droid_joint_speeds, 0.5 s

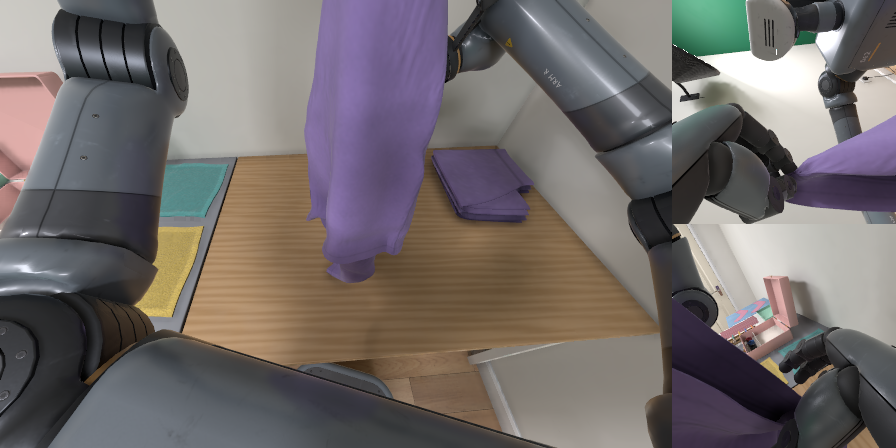R joints 80 43 -46 80 142 -78 12, 500 60 340, -79 35 -50, 40 92 1, 85, tips 17 -4 123, 28 97 125, 6 98 124, -17 98 121. L joints 97 41 3 81 132 -107 -72, 396 57 636, 31 -76 -57, 93 37 0, 0, tips 18 -46 120, 25 -60 125, 6 -57 125, -13 -51 121. Torso joints 552. Base. Head 14 52. Camera 123 18 519, 60 15 -79, 24 -97 0

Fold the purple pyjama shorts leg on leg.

[0.01, -0.03, 0.00, -0.03, -0.01, 0.00, 0.00, 0.35, 0.000, 0.026, 0.000, -0.003, -0.024, 0.000, 0.000, -0.026, 0.000, 0.003, -0.024, 0.000, 0.00, 0.00, 0.00, 0.00, 0.00, 0.00, 0.00, 1.00, 0.000, 0.000, 0.000, 0.000, 0.000, 0.000, 0.000, 0.000, 0.000, 0.000, 0.000, 0.000, 0.000, 0.000, 0.000, 0.000, 0.00, 0.00]
